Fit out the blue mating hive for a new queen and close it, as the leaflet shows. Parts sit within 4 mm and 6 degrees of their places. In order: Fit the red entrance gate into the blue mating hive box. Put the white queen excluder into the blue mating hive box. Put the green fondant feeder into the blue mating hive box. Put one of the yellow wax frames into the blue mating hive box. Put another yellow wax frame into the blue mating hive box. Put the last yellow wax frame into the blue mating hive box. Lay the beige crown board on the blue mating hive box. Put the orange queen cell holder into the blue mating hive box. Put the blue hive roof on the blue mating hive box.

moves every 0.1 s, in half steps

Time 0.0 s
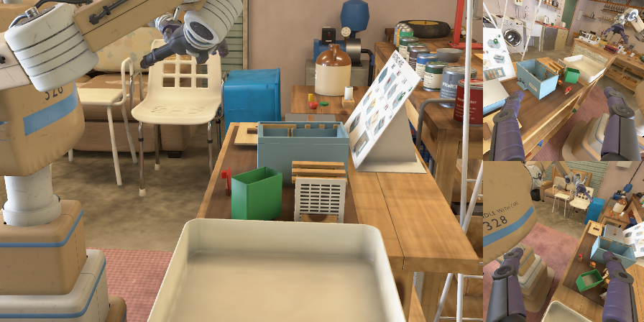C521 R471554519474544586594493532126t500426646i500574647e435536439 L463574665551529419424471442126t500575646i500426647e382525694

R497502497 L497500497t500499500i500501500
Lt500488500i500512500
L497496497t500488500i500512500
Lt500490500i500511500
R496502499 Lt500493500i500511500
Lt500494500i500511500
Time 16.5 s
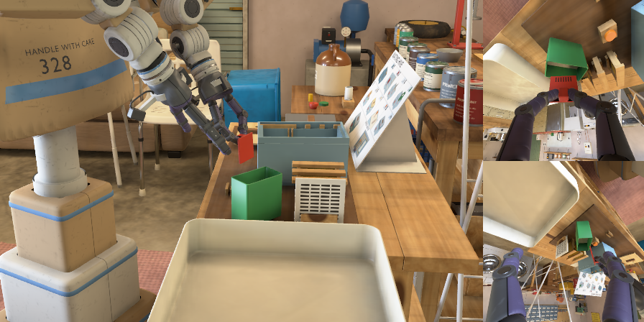C521 R479588507546584529448500585126t500426646i500574647e398522463 L496604556546583468557500582009t500513645i500487646e489517613

hold
L510498523500506500500
L524492547500514500500
L538486577502522501500
L548484597502526501500
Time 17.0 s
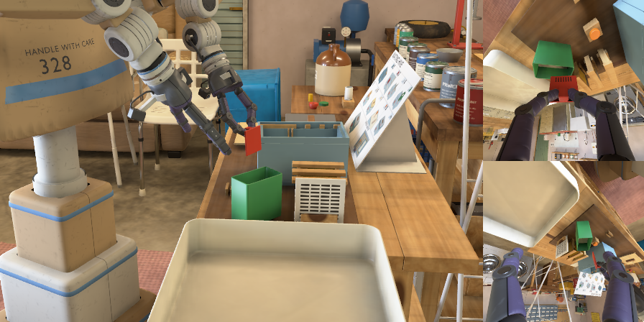C521 R479588507546584529447500585126t500426646i500574647e398522463 L502602567542583464566499575009t500513645i500487646e493517628

L555482611502530501500
L556480612500532500500e484534702
L558480613502534501500e460540691
L559482612502534501500e445546658
L561484613503534500500
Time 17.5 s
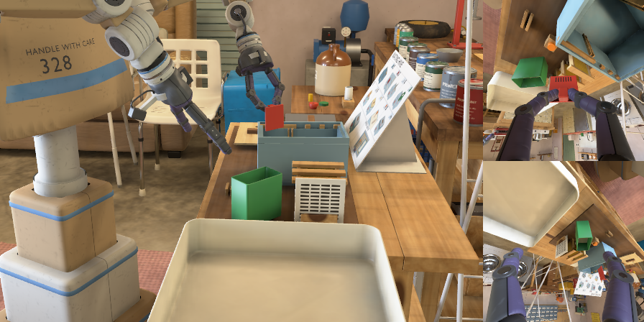C521 R480588508546584529447500585126t500426646i500574647e398522463 L517597595529584454584500554009t500513645i500487646e488527676

L559488612503534500500
L559490612503534500500
L559494612503532500500
L558496610503532500500
L559498609503532500500
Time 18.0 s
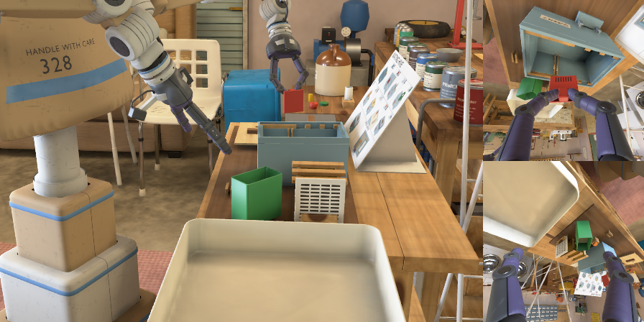C521 R480588508546584529447500585126t500426646i500574647e398522463 L532595624514584448596500527009t500513645i500487646e477536692

L559502612504534501500e523472472
L557506607504534501500e542458444
L553512591506530499500
L546524573506526499500
L538536548504522498500
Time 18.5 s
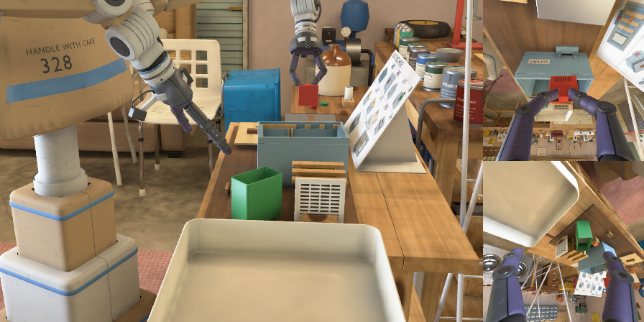C521 R480588508546584528447500585126t500426646i500574647e398522463 L545599648500585447600501501009t500513645i500487646e487530679

L525566504505514497500
L508594465504506498500e523556472
L497602446
L494590449
L494568462
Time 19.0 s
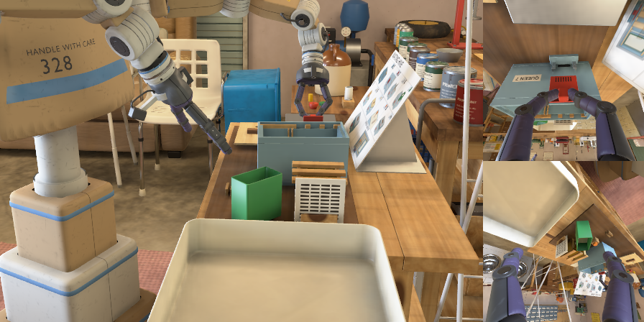C521 R480588508546584528447500585126t500426646i500574647e398522463 L547620640497585448600501496009t500513645i500487646e493541671

L494548475
L496526486
hold
hold
hold
hold
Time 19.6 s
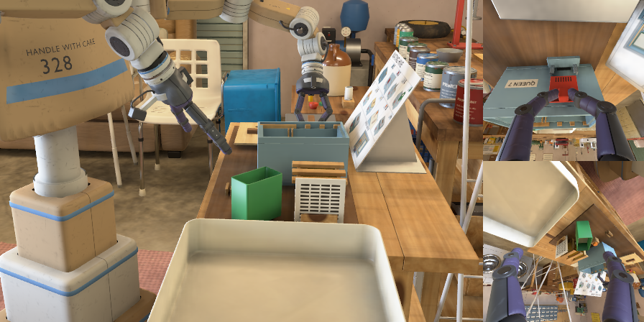C521 R480588508546584529447500585126t500426646i500574647e398522463 L547624638498586448600500497009t500513645i500487646e493545670

hold
L495500496
L494498495
hold
hold
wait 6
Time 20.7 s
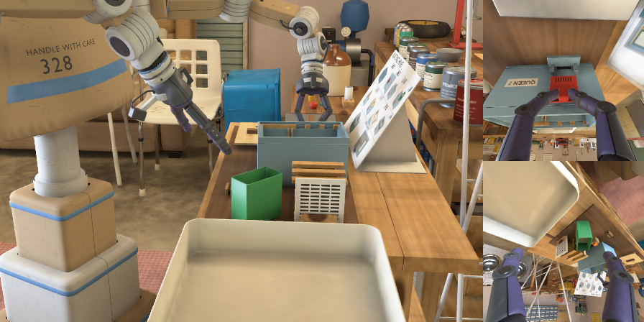C521 R480588508546584529447500585126t500426646i500574647e398522463 L547624638498586449600500497009t500513645i500487646e493545671

L496514492498500499500
L498526486496500499500
L497528488496500499500
L497520495496500499500
L496516499
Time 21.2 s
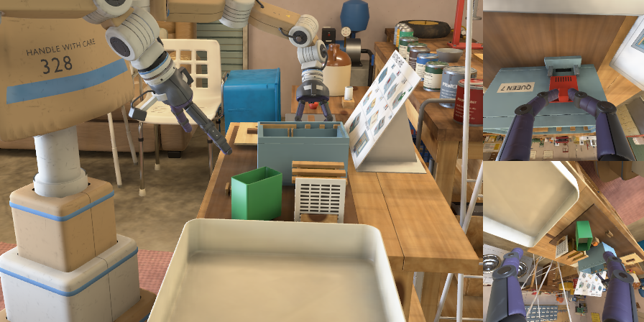C521 R480588508546584529447500585126t500426646i500574647e398522463 L547629636498584446600500496009t500513645i500487646e493548670

L496514499
L496508499
L496504499
hold
hold
L496510499
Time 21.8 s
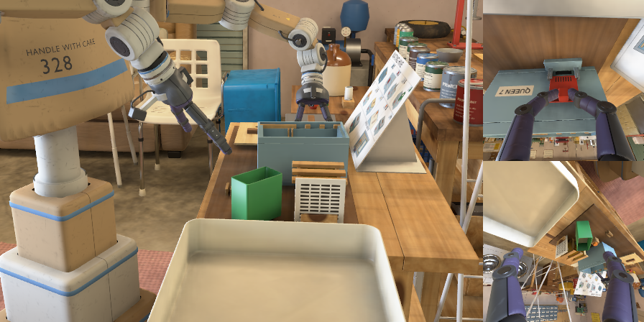C521 R480588508546584529447500585126t500426646i500574647e398522463 L548631636498584446600500496009t500513645i500487646e493550669

L497520500
L497526500
L494522501
L494514501
hold
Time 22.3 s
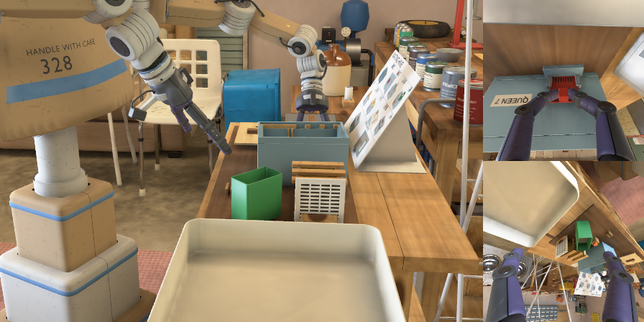C521 R480588508546584529447500585126t500426646i500574647e398522463 L547636636498584446600500496009t500513645i500487646e494553668

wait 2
Lt500485493i500522489
Lt500495498i500508497
Lt500501500i500499500
Lt500503500i500497500
Lt500505500i500496500
Lt500510500i500490500
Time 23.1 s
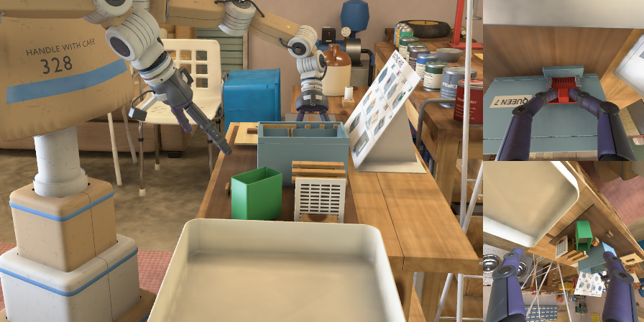C521 R480588508546584529447500585126t500426646i500574647e398522463 L548636636498584446600500496018t500518645i500483646e494553668

Lt500508500i500492500
Lt500504501
hold
hold
L497480510t500495500i500504500
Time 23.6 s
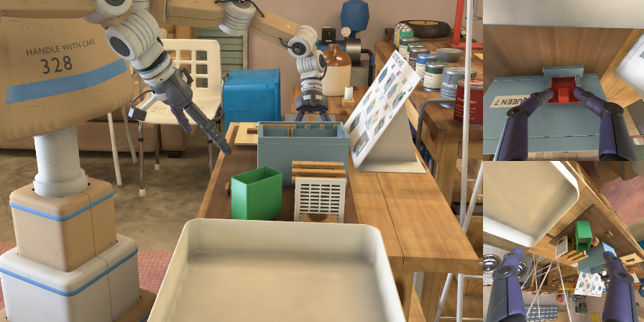C521 R480588508546584529447500585126t500426646i500574647e398522463 L547636636498584446600500496031t500524646i500476646e494553668

L497458523500498500500
L497434529500492500500t500495500
L494418526500486500500t500496500i500504500
L489408507500470500500t500499500i500501500
L487406482500456500500t500495498i500506498
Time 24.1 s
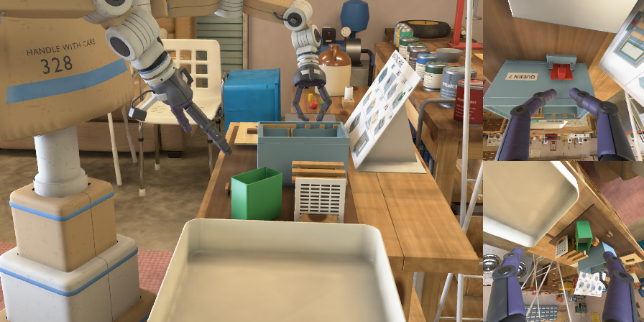C521 R480588508546584529447500585126t500426646i500574647e398522463 L547616641508584446599499513019t500518646i500481646e489543679

L481420444500448500500t500499500i500502501
L476446409498450499500t500496499i500505499
L472470385497454500500t500493498i500510497
L469486378497458500500t500502501i500499501
L469498375497458500500e533492459
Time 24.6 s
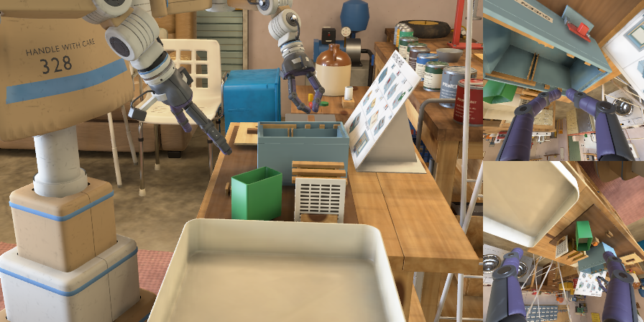C521 R480588507546584529447500585126t500426646i500574647e398522463 L542606616529584454585499552009t500514645i500487645e482542688

L469500375497456497500e544488438
L469500378497456497500e554482413
L468500377498456499500i500499500e560486387
L469500378498458499500e553484366
L468502374498460499500e545484344
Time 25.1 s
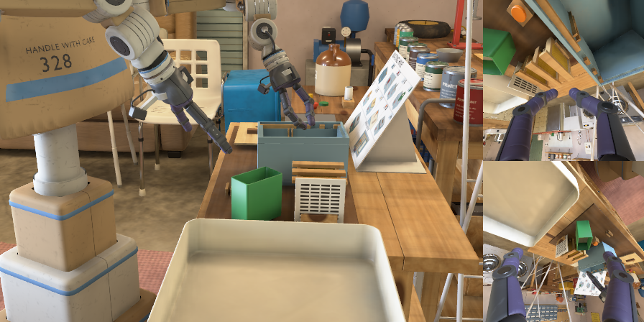C521 R480588508546584529447500585126t500426646i500574647e398521463 L536607585546583467560499580017t500517646i500483647e495538664

L471504377498460499500e528484330
L472502375498458499500e507480319
L469512378500454500500e481474303
L469512378498450499500e450464294
L476518389500452497500e428484314
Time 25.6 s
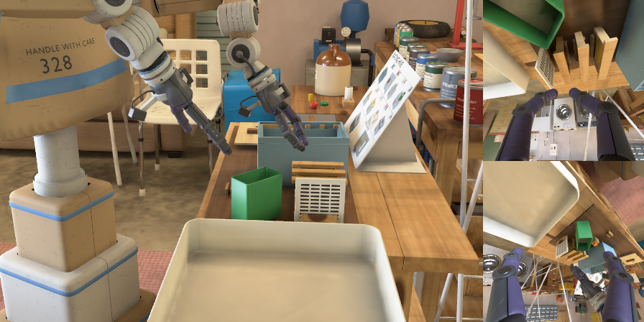C521 R480588507546584529447500585126t500426646i500574647e398522463 L530609554555582486525499597017t500517646i500483647e495533617

L487524405498458496500e420514347
L497530436498474499500
L508530473498490499500
L509522495
hold
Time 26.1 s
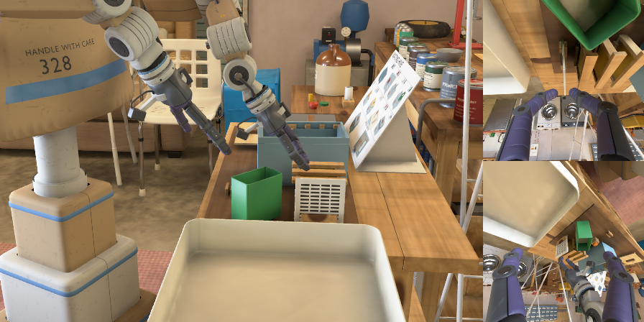C521 R479588507546584529447500585126t500426646i500574647e398522464 L531614543558582495509499600017t500517646i500483647e483538595

hold
hold
hold
L499502504
L501504508
hold
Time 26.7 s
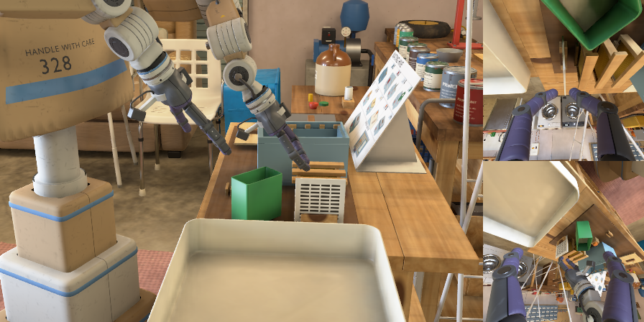C521 R479588507546584529447500585126t500426646i500574647e398522463 L531615543558581495510500600017t500517646i500483647e484538595

hold
hold
L512516504499500502500
L525532504
L530542504
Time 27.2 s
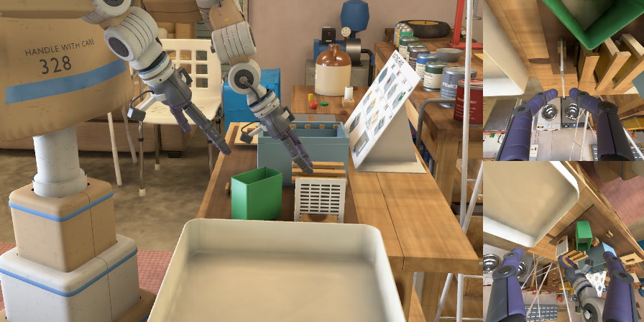C521 R479588507546584529447500585126t500426646i500574647e398522463 L533618543557582494510500600017t500517646i500483647e484540595

L529538503
L522532502
L516526503
L509516502
hold
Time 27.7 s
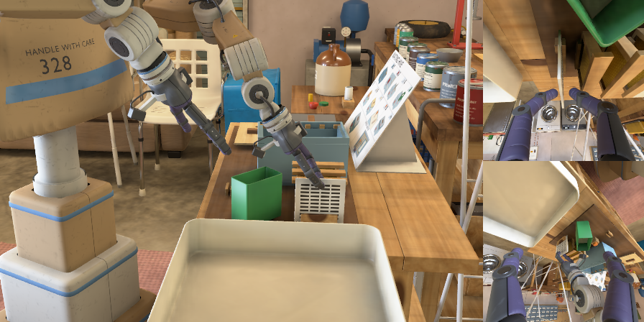C521 R479588507546584529447500585126t500426646i500574647e398522463 L539625543557582495510500600017t500517646i500483647e483547594

hold
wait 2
Lt500494500i500505500
hold
Lt500494500i500505500
Lt500494500i500506500
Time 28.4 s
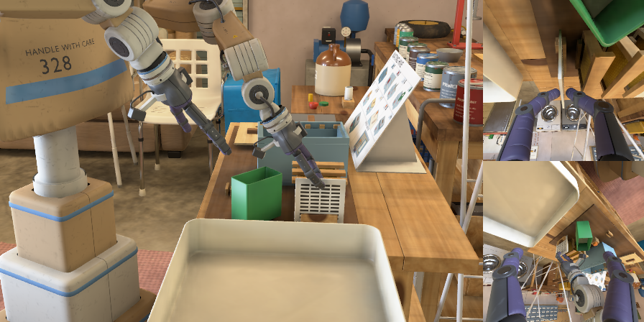C521 R479588507546584529447500585126t500426646i500574647e398522463 L539625543557582494510500600008t500512646i500487647e483547594

Lt500494500i500505500
Lt500495500i500506500
Lt500497498i500506497
Lt500491495i500515493
Lt500485491i500522487
L497502503t500484491i500523487
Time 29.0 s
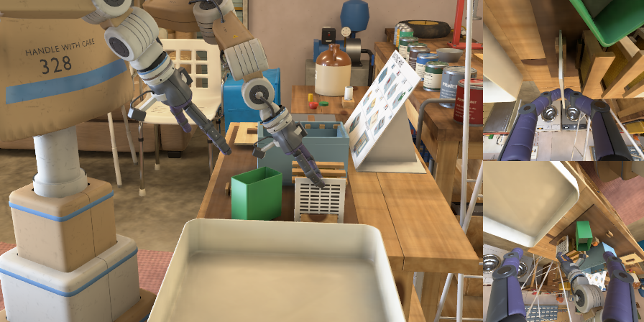C521 R479588507546584529447500585126t500426646i500574647e398522463 L539625543557582494510500600000t500507646i500492646e483547594

L497498503t500484492
L497478503
L499454504
L499436504i500523488
L498426506500502500500
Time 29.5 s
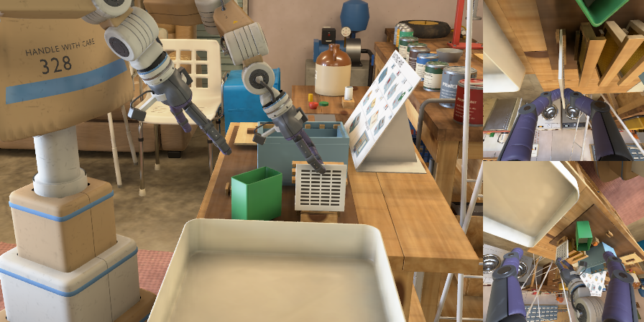C521 R479588507546584529447500585126t500426646i500574647e398522463 L539615543557582494510500599000t500506646i500492646e484541595

L498414506502516501500
L499404507502532501500
L499400514500546500500e530416581
L497404529500554500500
L495424555502560501500
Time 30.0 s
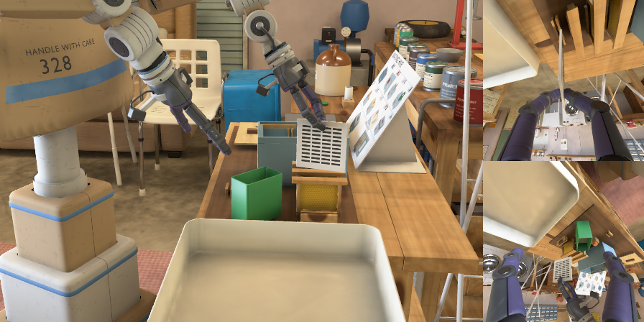C521 R479588507546584529447500585126t500426646i500574647e398522463 L539591546552582475543500590000t500506646i500492646e490523611

L492440581500562503500
L489466607499558502500
L488482621499554502500
L484496628500554500500
L484500628502554501500
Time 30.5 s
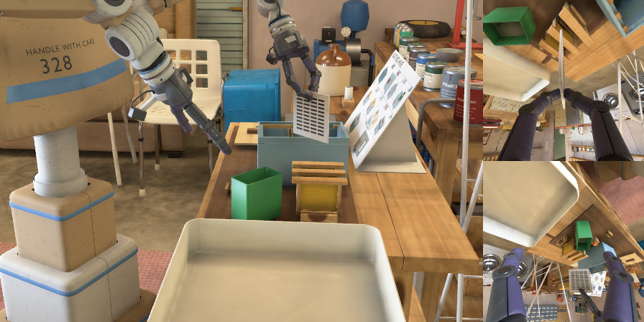C521 R480588508546584529447500585126t500426646i500574647e398522463 L536584573535581454581499559000t500506646i500492646e494520653

L484504628502550501500
L486504627500548503500e460526614
L485510624502550501500e459524593
L485512621502554501500e465522569
L486518607500554500500e476516542
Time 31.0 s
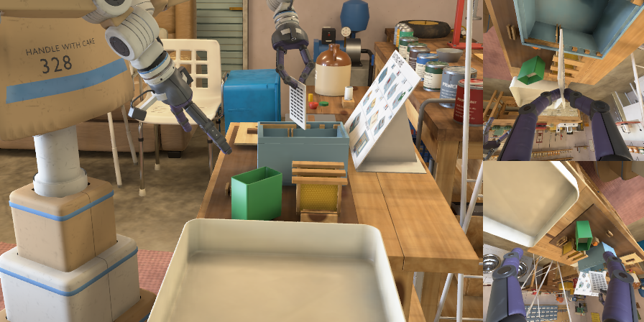C521 R480588508546584529447500585126t500426646i500574647e398522463 L532585602514582444597499523000t500506646i500492646e485528682

L488522588500546500500
L494526559502532501500
L494526536502520501500
L495518516502510501500
hold
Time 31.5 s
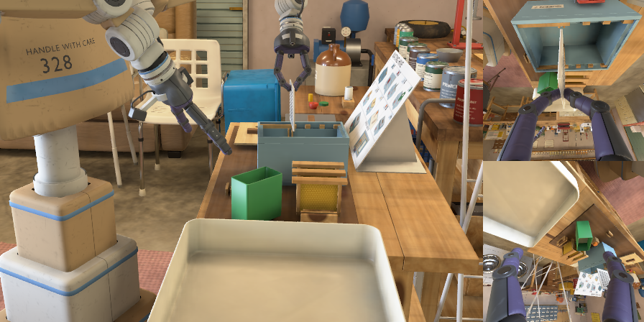C521 R480588508546584529447500585126t500426646i500574647e398522463 L530591616498582442600500497000t500506646i500492646e483530685

L497502500
hold
hold
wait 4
L497514495500504503500
L499524492500506503500
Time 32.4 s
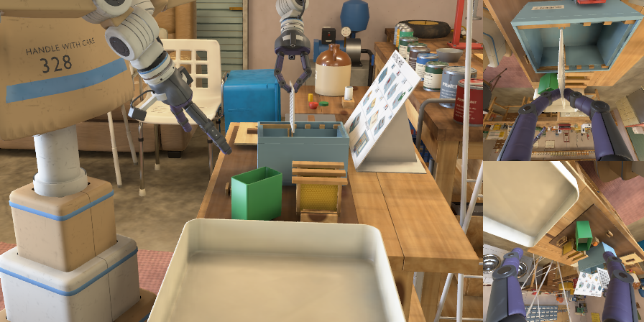C521 R480588508546584529447500585126t500426646i500574647e398522463 L530592615496582443600501496000t500506646i500492646e483530684

L498520493500504503500
hold
hold
L496500499
hold
hold
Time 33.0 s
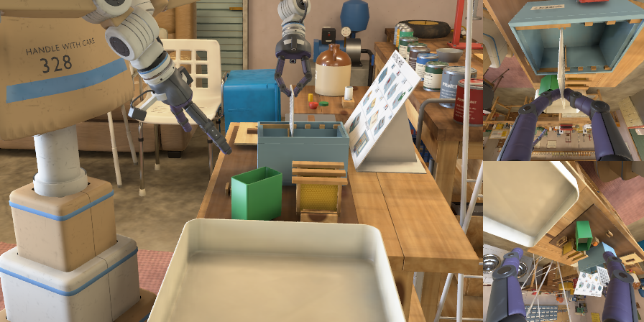C521 R480588508546584529447500585126t500426646i500574647e398522463 L531594615495582443600502495000t500506646i500492646e484530683

L497500497
L497500495
hold
hold
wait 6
L497506500500502500500
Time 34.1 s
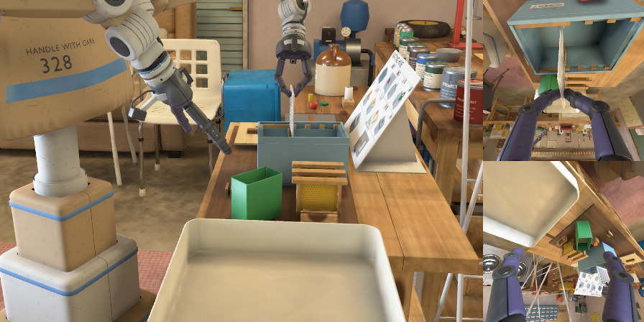C521 R480588508546584529447500585126t500426646i500574647e398522463 L531594614495582443600502495000t500506646i500492646e485530683

L496512502499502502500
L497516500
L497518500
L496520499
L494522498
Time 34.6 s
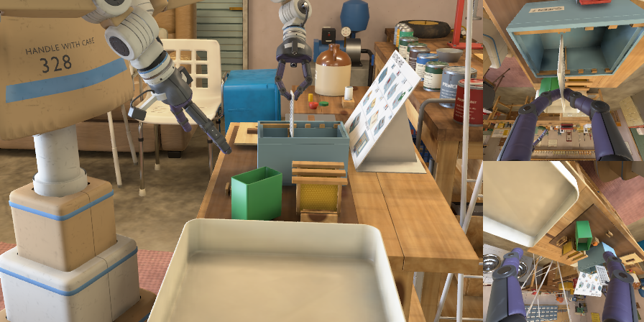C521 R479588508546584529447500585126t500426646i500574647e398522463 L531597615494581442600503494000t500506645i500492646e485531682

L497516495
hold
hold
hold
hold
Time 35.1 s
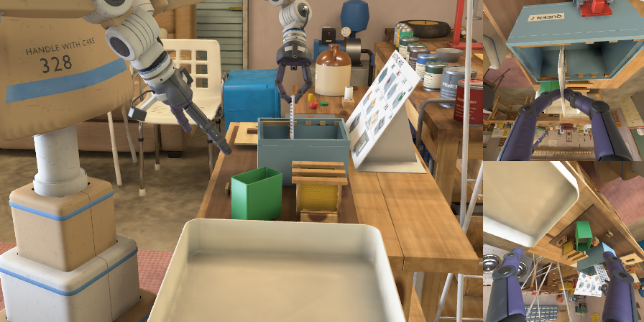C521 R480588508546584529447500585126t500426646i500574647e398522463 L531598615494581442600503494000t500506645i500492646e485532682

hold
L496530499
L496556499
L496580499
L495596496
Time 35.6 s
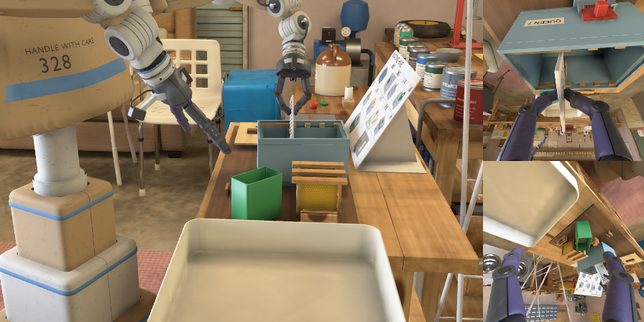C521 R479588508546584528447500585126t500426646i500574647e398522463 L531608615494581442600503494000t500506645i500492646e486535682

L497588495
L495572496
L494554501
L496544502
L496532502t500486493i500524487
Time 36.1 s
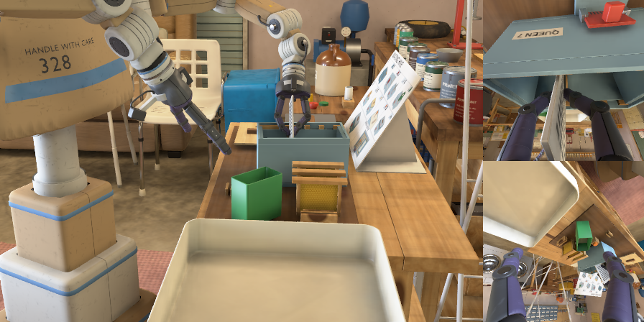C521 R479588508546584529447500585126t500426646i500574647e398522464 L531621614494581442600503493000t500506645i500491646e488541680

hold
hold
L496492505
L496468505
L497444500
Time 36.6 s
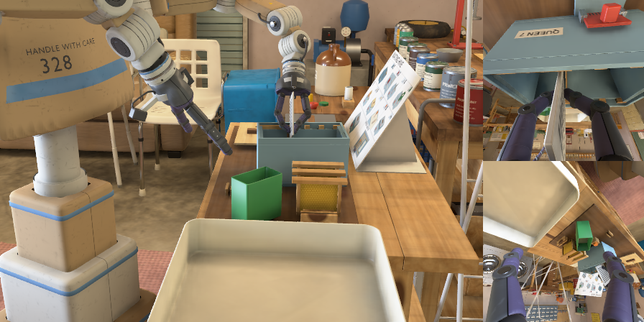C521 R480588508546584529447500585126t500426646i500574647e398522464 L531617615494581442600503494000t500506645i500492646e487540681

L496430499
L494428498
L496428499
L497430497
L497430497
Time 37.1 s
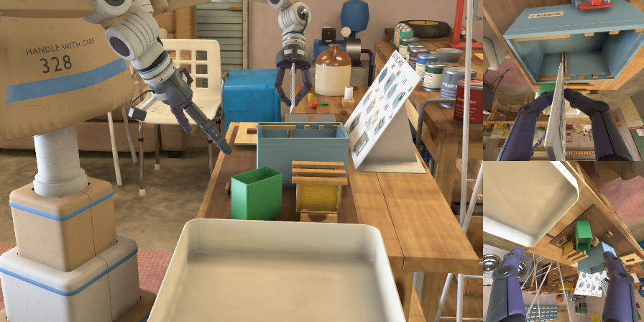C521 R480588508546584529447500585126t500426646i500574647e398522463 L531598614495581442600502494000t500506645i500492646e485534683

L497440497503500500500
L497452497503502500500
L497472497
hold
hold
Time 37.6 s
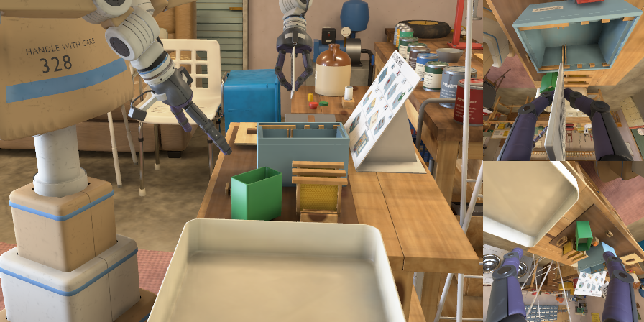C521 R480588508546584529447500585126t500426646i500574647e398522463 L531590614494582443600502493000t500506645i500492646e485530682

L496502499
hold
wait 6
L495508496502494501500
L494514495503488503500
L494516495503488503500
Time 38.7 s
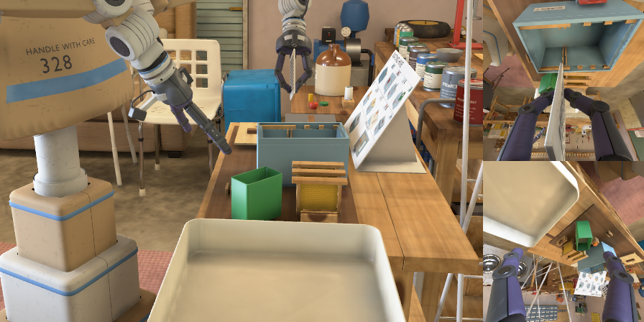C521 R480588508546584529447500585126t500426646i500574647e398522463 L530592614496583444600504497000t500506645i500492646e485530682

L497514495503490503500
L497510497
hold
L496500499500498500500
hold
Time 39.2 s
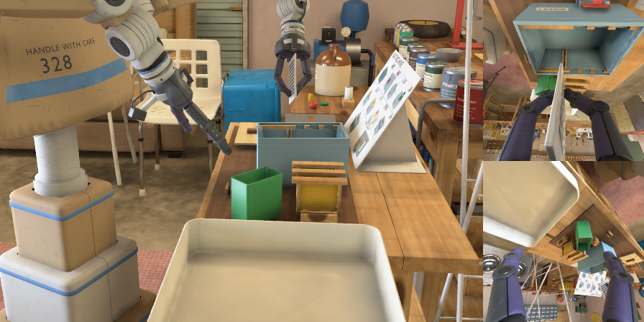C521 R480588508546584529447500585126t500426646i500574647e398522463 L530594613497583445600505502000t500506645i500492646e485531682

hold
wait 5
L497506497503500500500
L497512497504498501500
L497516497
L497516497
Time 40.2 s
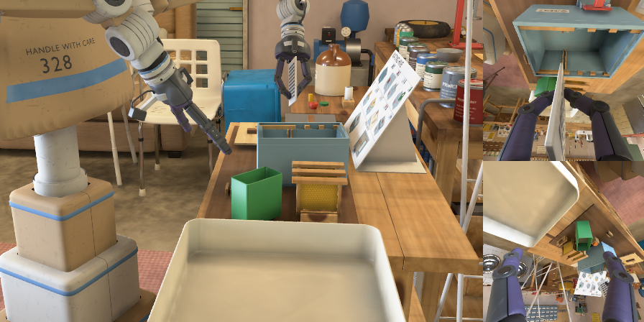C521 R480588508546584529447500585126t500426646i500574647e398522463 L530595613497584446600506504000t500506645i500492646e486531682

L496516499
L496516499
L496510499
hold
hold
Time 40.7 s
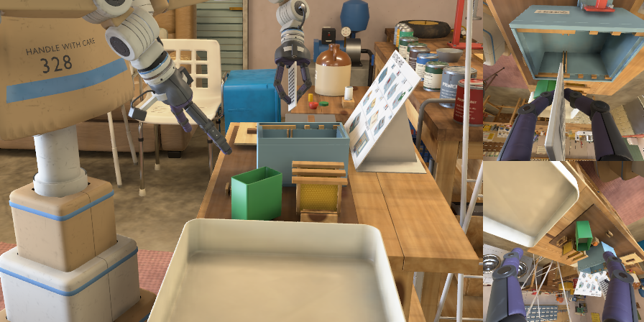C521 R480588508546584529447500585126t500426646i500574647e398522463 L530598613497584446600506504000t500506645i500492646e486533682

L497524500
L497552500
L497578500
L497582500
L494574501
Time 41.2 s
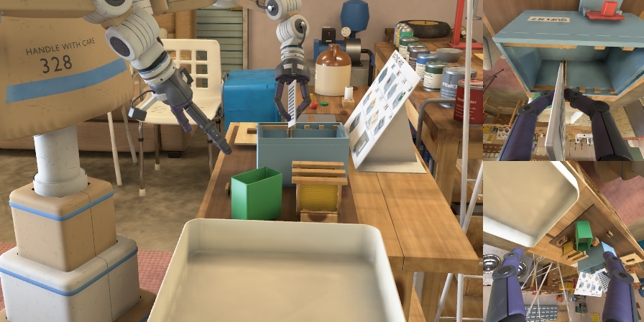C521 R480588508546584529447500585126t500426646i500574647e398522463 L530612613497584446600506503000t500506645i500492646e487538681

L494558501
L496542499
L497530500e506502492
L497516500
L496510502
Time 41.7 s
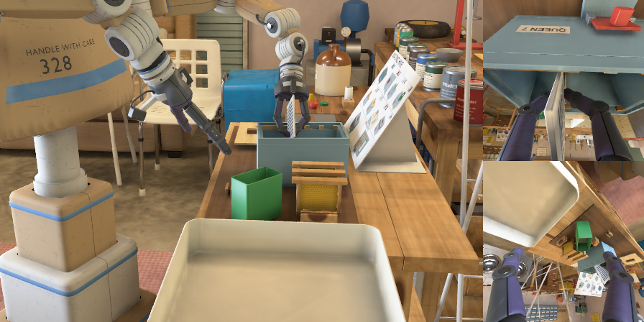C521 R479588508546584529447500585126t500426646i500574647e398522463 L530621613497584446600505503000t500506645i500492646e488540680

hold
hold
L496486505
L496462505
L497440500
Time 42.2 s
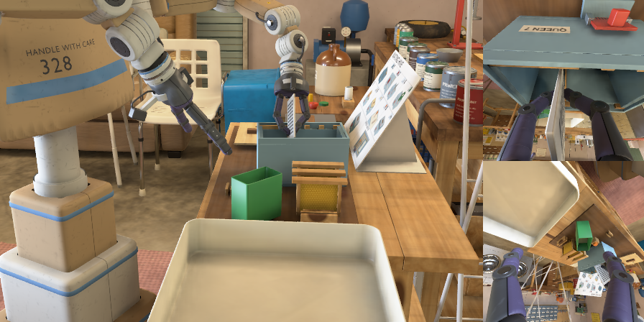C521 R480588508546584529447500585126t500426646i500574647e398522464 L530619613497584446600506504000t500506645i500492646e487539681

L494432498
L495430496
L497428497
L498430499
L497432500
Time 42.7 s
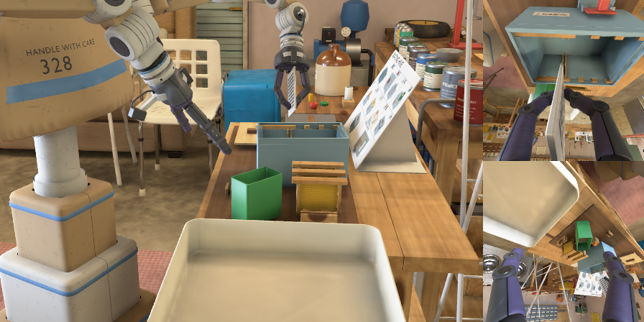C521 R480588508546584529447500585126t500426646i500574647e398522463 L530602613498584446600505504000t500506645i500492646e486533682

L497440497
L497454497
L497474497
hold
hold
